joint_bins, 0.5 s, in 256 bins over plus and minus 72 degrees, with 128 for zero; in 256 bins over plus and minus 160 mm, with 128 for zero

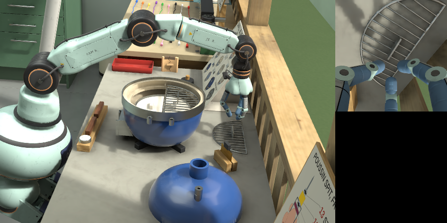R joints -4 45 49 0 75 4, 636 49 100, 0 1 -100, 100 1 0, 22, tips 0 -19 146, 16 10 147, -16 9 147. Torso joints 160. Base. Camera 431 -1532 901, -2 89 -46, 100 5 6

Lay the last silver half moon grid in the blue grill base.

127 134 126 128 124 129 38 128 128 128 128 128 128 128 128 128 128 128 128 128
